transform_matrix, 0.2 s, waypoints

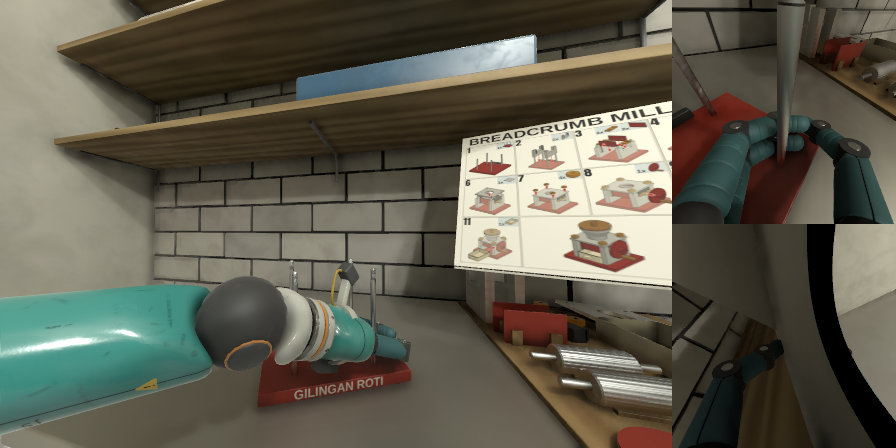R 285 -649 374, 73 62 29, -65 51 56, 0, tips 0 -7 144, 12 5 146, -12 8 146. L 492 -219 44, 39 -84 -39, -91 -42 0, 0, tips 0 22 146, 12 14 124, -12 13 126. Base. Head -20 -1. Camera 193 -31 212, 94 -34 2, -34 -94 0
right matrix: -0.200 -0.652 0.731 0.285 0.601 0.508 0.617 -0.649 -0.773 0.563 0.290 0.374; gripper: 0.000; thumb: 0.000 -0.007 0.144; index: 0.012 0.005 0.146; middle: -0.012 0.008 0.146
left matrix: 0.161 -0.908 0.388 0.492 -0.352 -0.420 -0.836 -0.219 0.922 -0.002 -0.387 0.044; gripper: 0.000; thumb: 0.000 0.022 0.146; index: 0.012 0.014 0.124; middle: -0.012 0.013 0.126
base: 0.000 0.000 0.000
head: -0.349 -0.023

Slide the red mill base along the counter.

right matrix: -0.195 -0.656 0.729 0.284 0.608 0.503 0.615 -0.648 -0.770 0.563 0.300 0.376; thumb: 0.000 0.016 0.131; index: 0.012 -0.014 0.136; middle: -0.012 -0.024 0.122
left matrix: 0.161 -0.908 0.388 0.490 -0.352 -0.420 -0.836 -0.218 0.922 -0.002 -0.387 0.045; thumb: 0.000 0.020 0.144; index: 0.012 0.015 0.123; middle: -0.012 0.021 0.115
